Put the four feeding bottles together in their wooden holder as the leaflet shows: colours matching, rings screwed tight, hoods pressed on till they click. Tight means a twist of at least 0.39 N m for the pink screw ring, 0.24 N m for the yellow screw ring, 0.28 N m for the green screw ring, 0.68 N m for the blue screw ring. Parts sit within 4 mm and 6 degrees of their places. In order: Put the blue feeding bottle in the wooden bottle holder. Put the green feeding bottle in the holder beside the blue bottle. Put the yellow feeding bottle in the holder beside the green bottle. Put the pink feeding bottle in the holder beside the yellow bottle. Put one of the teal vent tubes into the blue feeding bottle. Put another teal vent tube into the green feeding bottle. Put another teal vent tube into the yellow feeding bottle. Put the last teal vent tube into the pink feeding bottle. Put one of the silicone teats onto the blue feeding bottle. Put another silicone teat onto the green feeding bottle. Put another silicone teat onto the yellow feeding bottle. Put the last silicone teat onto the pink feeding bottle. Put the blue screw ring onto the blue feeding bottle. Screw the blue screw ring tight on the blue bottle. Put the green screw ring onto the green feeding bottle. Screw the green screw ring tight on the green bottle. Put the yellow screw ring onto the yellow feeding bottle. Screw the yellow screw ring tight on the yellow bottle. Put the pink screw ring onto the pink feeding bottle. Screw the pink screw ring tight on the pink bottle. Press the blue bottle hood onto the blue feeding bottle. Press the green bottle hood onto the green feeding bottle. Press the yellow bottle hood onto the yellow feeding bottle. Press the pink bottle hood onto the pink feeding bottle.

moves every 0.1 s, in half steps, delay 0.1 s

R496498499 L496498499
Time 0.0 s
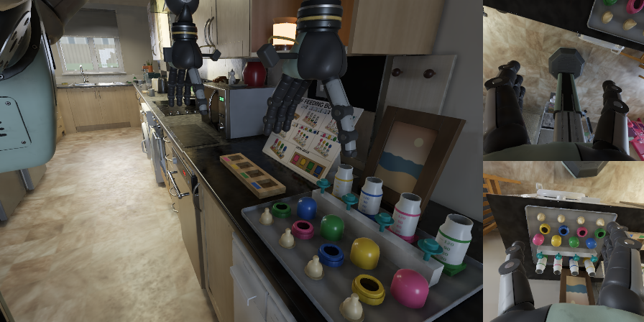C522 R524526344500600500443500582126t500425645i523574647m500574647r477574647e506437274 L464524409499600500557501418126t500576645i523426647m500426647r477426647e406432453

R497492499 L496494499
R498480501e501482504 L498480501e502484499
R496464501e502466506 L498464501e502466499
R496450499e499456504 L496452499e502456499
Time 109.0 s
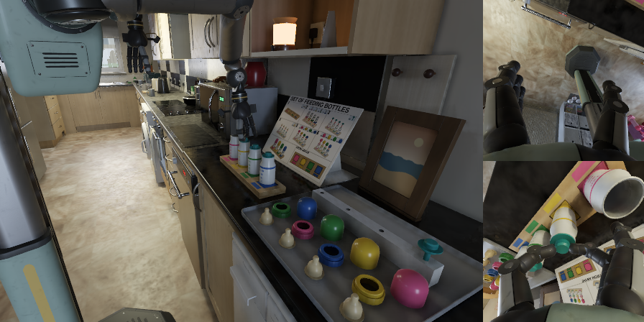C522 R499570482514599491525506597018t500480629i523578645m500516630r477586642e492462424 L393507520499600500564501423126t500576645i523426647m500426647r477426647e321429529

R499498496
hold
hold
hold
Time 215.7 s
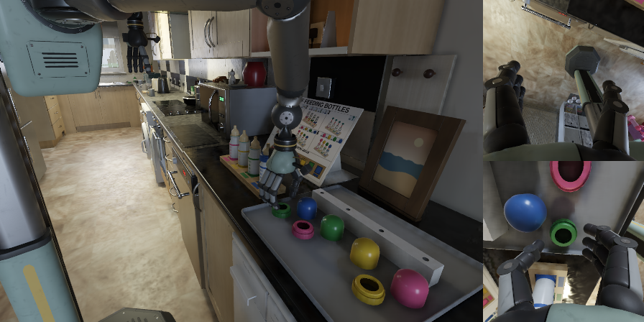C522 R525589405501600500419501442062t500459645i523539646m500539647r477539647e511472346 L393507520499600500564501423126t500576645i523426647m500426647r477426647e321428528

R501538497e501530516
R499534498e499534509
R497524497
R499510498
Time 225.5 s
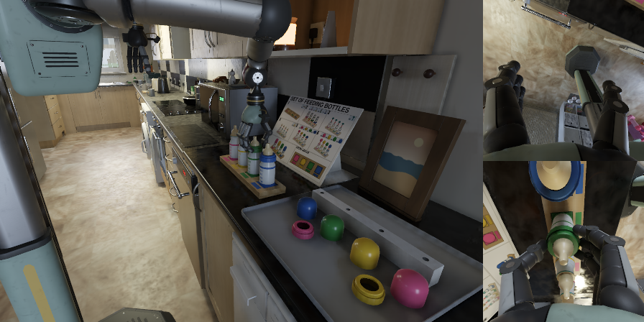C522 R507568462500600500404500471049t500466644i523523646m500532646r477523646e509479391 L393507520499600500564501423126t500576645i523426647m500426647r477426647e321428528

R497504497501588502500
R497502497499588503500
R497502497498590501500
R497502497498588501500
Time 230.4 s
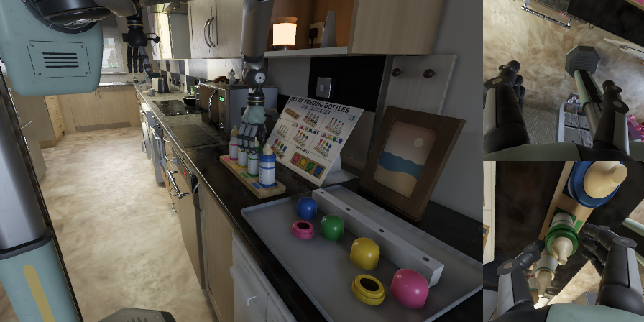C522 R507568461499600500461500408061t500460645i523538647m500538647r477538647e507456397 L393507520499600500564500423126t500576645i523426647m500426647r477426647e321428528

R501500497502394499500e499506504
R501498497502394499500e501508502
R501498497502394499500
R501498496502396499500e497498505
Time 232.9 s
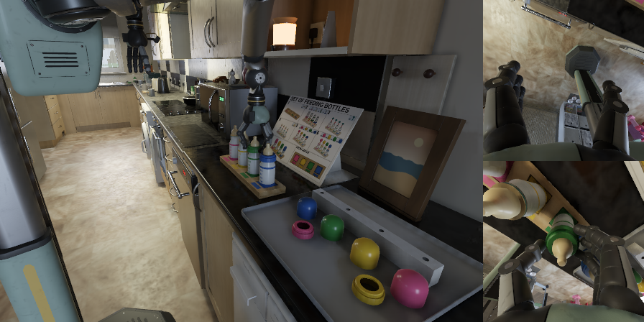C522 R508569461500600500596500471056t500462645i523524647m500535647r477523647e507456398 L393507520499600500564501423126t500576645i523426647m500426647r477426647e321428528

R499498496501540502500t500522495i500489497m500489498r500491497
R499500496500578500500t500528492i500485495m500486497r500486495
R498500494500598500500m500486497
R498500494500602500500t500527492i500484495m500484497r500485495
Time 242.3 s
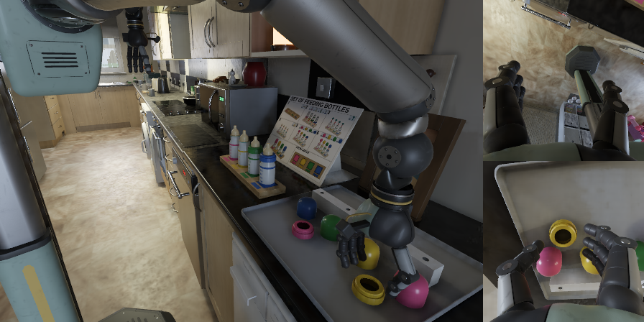C522 R558590338500600500457500590063t500459645i523539646m500539646r477540646e499475319 L393507520499600500564501423126t500576645i523426647m500426647r477426647e321428528

R497536499
R500530500
R498516501
hold
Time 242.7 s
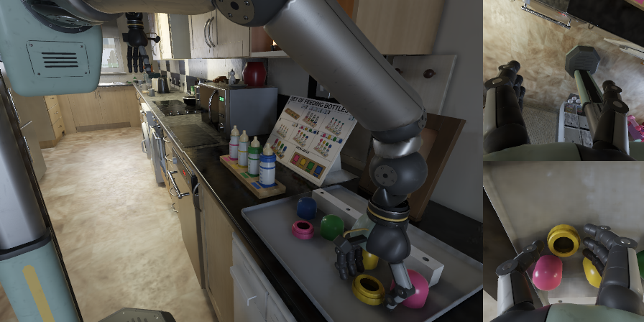C522 R558597338500600500457500590063t500459645i523539646m500539646r477540646e500478322 L393507520499600500564501423126t500576645i523426647m500426647r477426647e321428528

hold
hold
hold
hold
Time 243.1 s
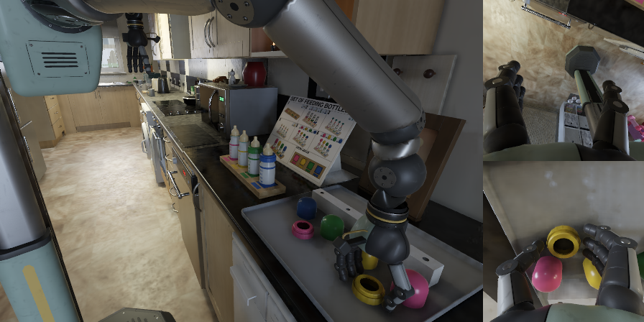C522 R558597338500600500457500590063t500459645i523539646m500539646r477540646e500478322 L393507520499600500564501423126t500576645i523426647m500426647r477426647e321428528

hold
Rt500503500i500497500m500497500r500497500
Rt500505500i500495500m500495500r500495500
Rm500495500
Rt500505500i500495500m500495500r500495500
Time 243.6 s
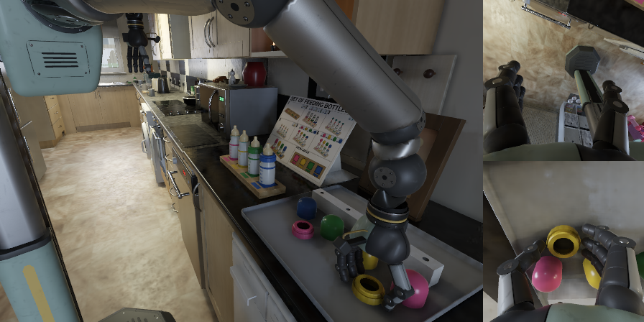C522 R558597338500600500457500590056t500462645i523536646m500536647r477536646e500478322 L393507520499600500564501423126t500576645i523426647m500426647r477426647e321428528

Rt500505500i500495500m500495500r500495500
Rt500500501i500495500m500499500r500495500
Rt500499500i500495500r500495500
Ri500495500r500495500
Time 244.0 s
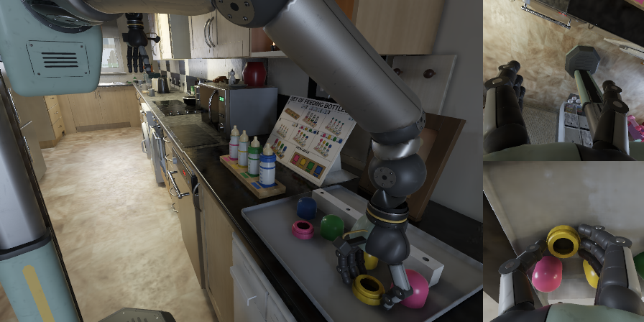C522 R558597338500600500457500590055t500463645i523531646m500535647r477531646e500478322 L393507520499600500564501423126t500576645i523426647m500426647r477426647e321428528

Ri500495500r500495500
Ri500495500r500495500
R498494501i500495500r500495500
R497472503i500495500r500495500
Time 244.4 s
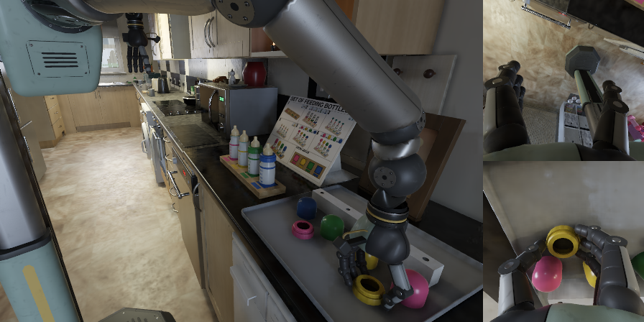C522 R558597338500600500457500590055t500462645i523525646m500535647r477525646e500477322 L393507520499600500564501423126t500576645i523426647m500426647r477426647e321428528

R494446508i500495500r500495500
R484426528i500499500r500501500
R475414548500496500500t500511498i500496499m500495499r500496499
R469420567498476501500t500522495i500492497m500490498r500492497
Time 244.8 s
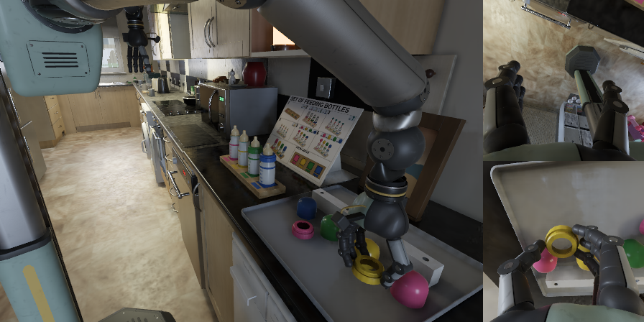C522 R555582344501600500456500590054t500462645i523523647m500534646r477524647e496473315 L393507520499600500564501423126t500576645i523426647m500426647r477426647e321428528

R465430581499452503500t500529492i500487496m500486497r500486496
R463440587501436502500t500526493
R460450591501426502500t500527492i500485495m500484497r500484495
R458456593501416502500
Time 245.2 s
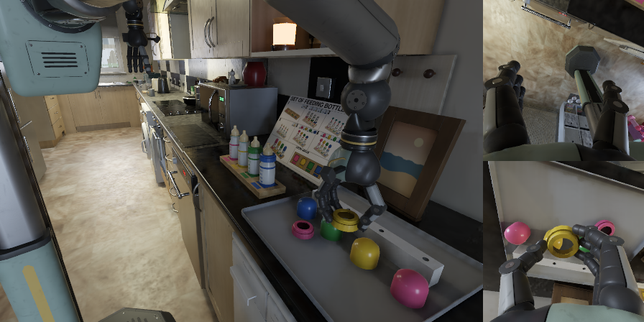C522 R548568362501600500421501561050t500465644i523522646m500533646r477523646e497470316 L393507520499600500564501423126t500576645i523426647m500426647r477426647e321428528

R460460593501410502500
R459466589501408502500
R459468589501408502500
R462472584501410502500e526480548
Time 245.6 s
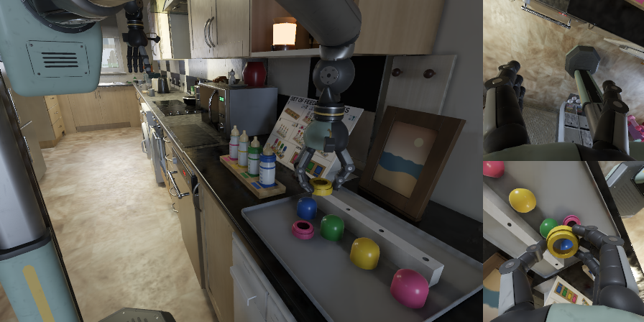C522 R540561381500600500400500497050t500465644i523522646m500533646r477523646e501467323 L393507520499600500564501423126t500576645i523426647m500426647r477426647e321428528

R464476583500408500500e527478557
R464480579500408500500e525480557
R464480577501410502500e523474558
R464480579503408501500e521468565
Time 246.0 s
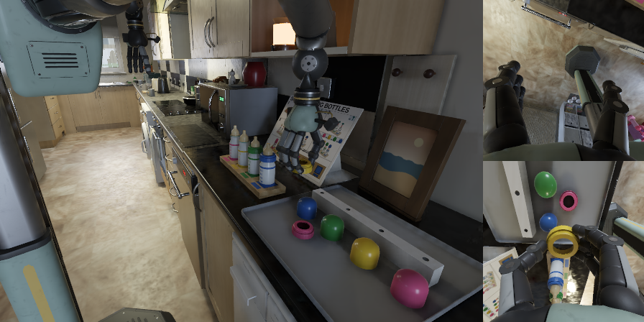C522 R532556399500600499426500433050t500465644i523522646m500533646r477523646e507462334 L393507520499600500564501423126t500576645i523426647m500426647r477426647e321428528

R466482576501408502500
R464484579501406502500
R463484581502408499500
R463486581502410499500
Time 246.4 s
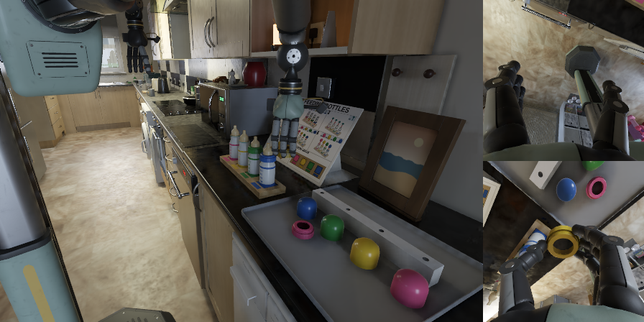C522 R525553417500600499487499401050t500465644i523522646m500533646r477523646e511457349 L393507520499600500564501423126t500576645i523426647m500426647r477426647e321428528

R463486581501410502500e508478584
R462488584501408502500e503476589
R461488588502408499500e499478589
R458488591502410499500e493480595
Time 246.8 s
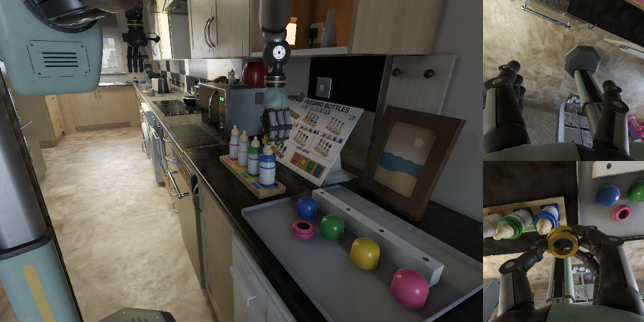C522 R517551435500600499554499416050t500465644i523522646m500533646r477523646e512452367 L393507520499600500564501423126t500576645i523426647m500426647r477426647e321428528

R455488596503412501500
R456492598503418501500
R456494598502426499500
R456496598502442499500
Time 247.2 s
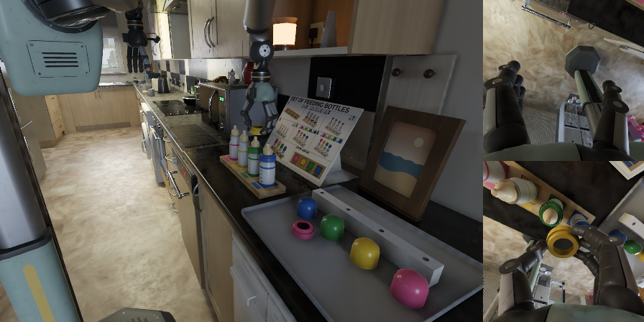C522 R508549457500600499593500464050t500465644i523522646m500533646r477523646e508449389 L393507520499600500564501423126t500576645i523426647m500426647r477426647e321428528

R456500598502460499500
R459506587500478500500
R465510574
R477512552
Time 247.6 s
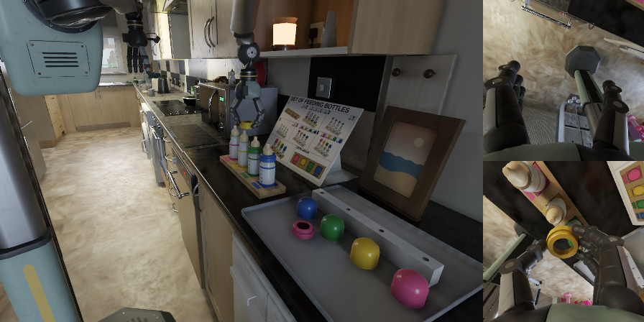C522 R500551477500600499598500483050t500465644i523522646m500533646r477523646e500450408 L393507520499600500564501423126t500576645i523426647m500426647r477426647e321428528

R486514530
R494510508
hold
hold
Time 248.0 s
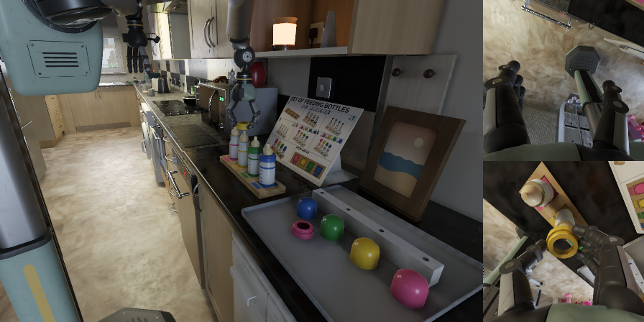C522 R498553482500600499598500482050t500465644i523522646m500533646r477523646e498452413 L393507520499600500564501423126t500576645i523426647m500426647r477426647e321428528

hold
hold
hold
R499498498
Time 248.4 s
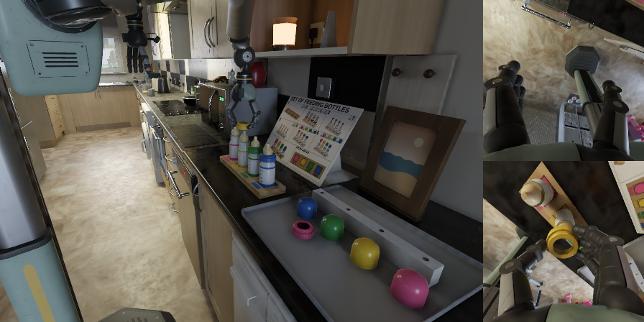C522 R498553482500600499598500482050t500465644i523522646m500533646r477523646e498452413 L393507520500600500564500423126t500576645i523426647m500426647r477426647e321428528

R501510497
R503532497502500499500
R503546497
R501544497
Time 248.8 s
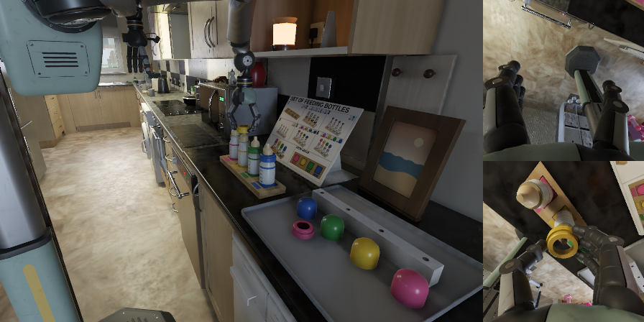C522 R498559482500600500598500482050t500465644i523522646m500533646r477523646e499456414 L393507520500600500564500423126t500576645i523426647m500426647r477426647e321428528

R501530497
R499512496
hold
R499498496
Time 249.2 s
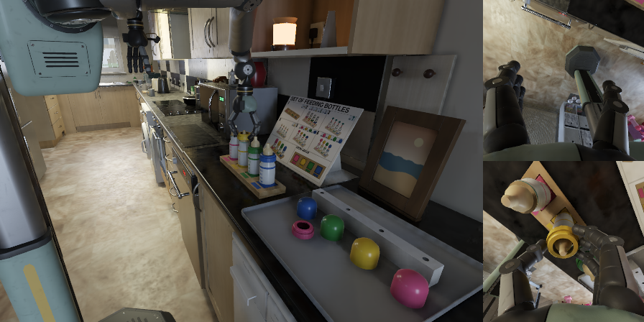C522 R498563482500600500598500482050t500465644i523522646m500533646r477523646e499459414 L393507520499600500564500423126t500576645i523426647m500426647r477426647e321428528

hold
hold
hold
R499498496
hold
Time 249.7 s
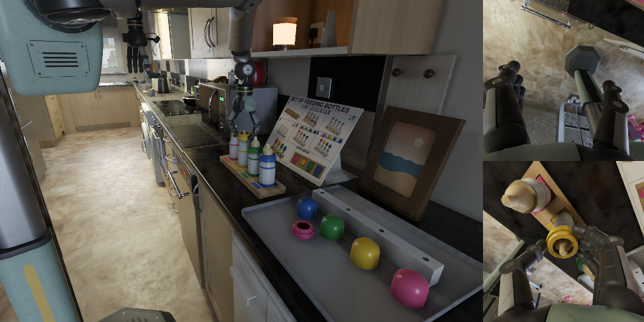C522 R498563482500600500598500482050t500465644i523522646m500533646r477523646e499459414 L393507520499600500564500423126t500576645i523426647m500426647r477426647e321428528

hold
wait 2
R501498496
R502500493
hold
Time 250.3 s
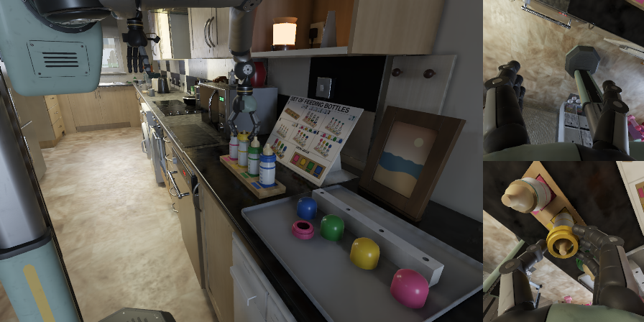C522 R498563482500600500598500482050t500465644i523522646m500533646r477523646e499459414 L393507520500600500564500423126t500576645i523426647m500426647r477426647e321428528

hold
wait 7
R498502494
R498506494
R499508496
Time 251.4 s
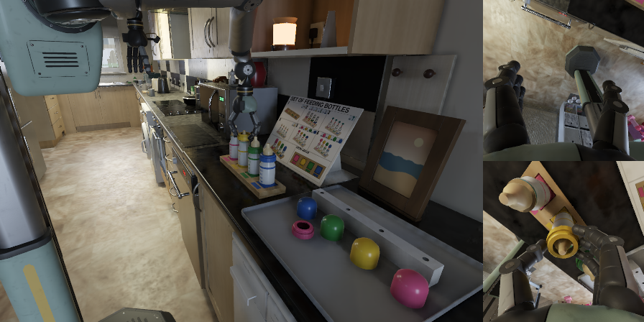C522 R498564481500600500598500482050t500465644i523522646m500533646r477523646e499459414 L393507520499600500564500423126t500576645i523426647m500426647r477426647e321428528

R499510496
R499510496
R501510496
R501508497
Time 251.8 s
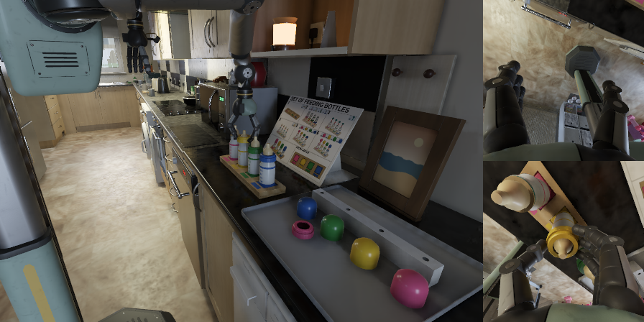C522 R498566481500600500598500482050t500465644i523522646m500533646r477523646e499460414 L393507520499600500564500423126t500576645i523426647m500426647r477426647e321428528

R499512496
R499516496
hold
Rt500527493i500487497
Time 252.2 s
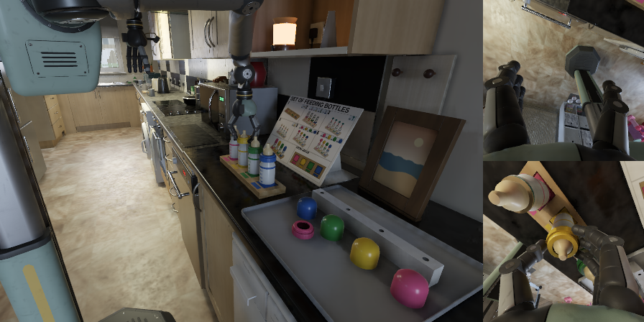C522 R498566481501600500598499482050t500465644i523521645m500532646r477522646e499461414 L393507520500600500564500423126t500576645i523426647m500426647r477426647e321428528

hold
hold
R499516496
R498520494
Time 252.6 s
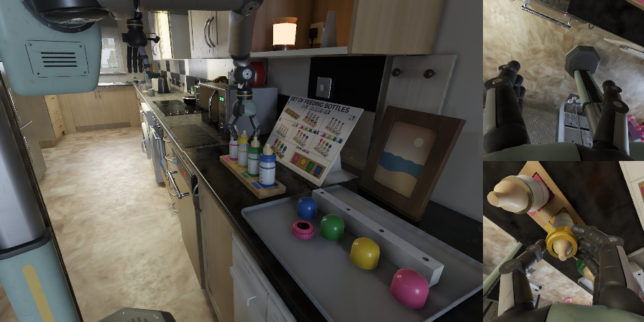C522 R499566481501600500598499482050t500464645i523521645m500532646r477522646e499461414 L393507520500600500564500423126t500576645i523426647m500426647r477426647e321428528

R498524494t500528492m500486498r500487496
R498528494
hold
hold
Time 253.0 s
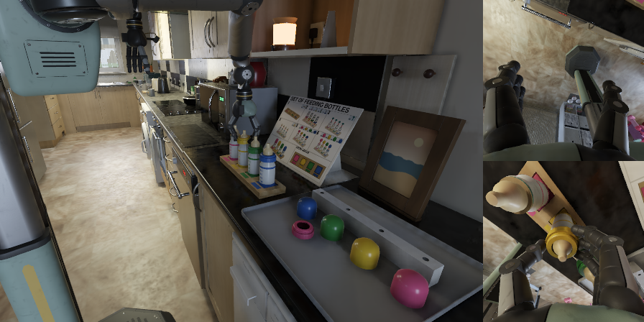C522 R498567481502600501598498482050t500464645i523520645m500531645r477522645e499461415 L392507520500600500564500423126t500576645i523426647m500426647r477426647e321428528

R499526496
R499522496
R498518494
R498514494
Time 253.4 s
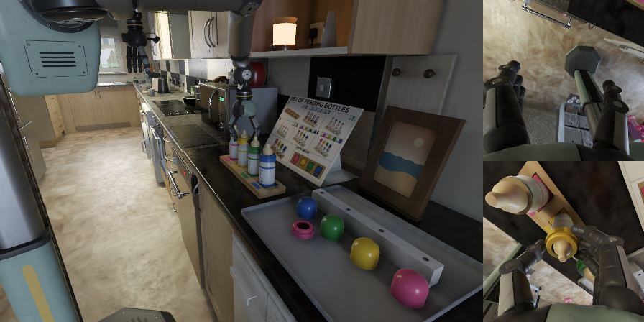C522 R499567481502600501598498482050t500464645i523520645m500531645r477522645e499461415 L393507520500600500564501423126t500576645i523426647m500426647r477426647e321428528

R498508494
R498504494
hold
R501506496
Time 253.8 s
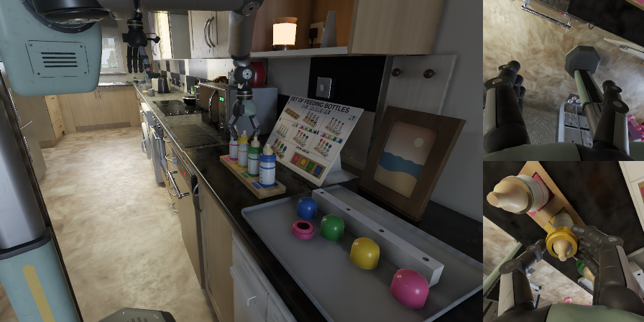C522 R499566481501600500598499482050t500464645i523520646m500532646r477522646e499461414 L393507520499600500564500423126t500576645i523426647m500426647r477426647e321428528

R501510496
R499516496
R498520494
R498524494
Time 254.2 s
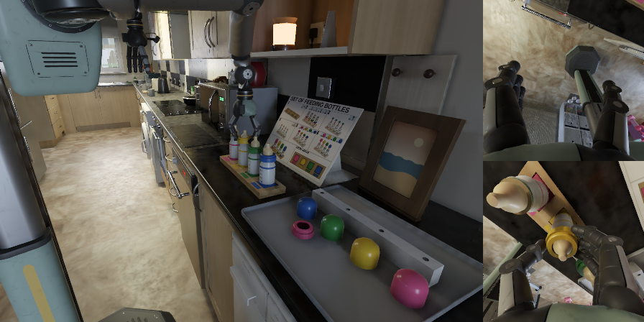C522 R499567482501600501598499482050t500464645i523520646m500532646r477522646e499461415 L393507520500600500564500423126t500576645i523426647m500426647r477426647e321428528

R500528494
R501532496
R502500499501500502500
R501500496499500503500
